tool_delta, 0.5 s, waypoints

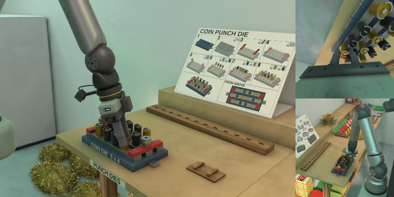R -59 339 722, 27 96 -4, 16 0 99, 30. Base. Camera 405, 0 29 96, 100 -1 0

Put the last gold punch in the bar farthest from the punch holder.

R488502451501501503500 B500500500
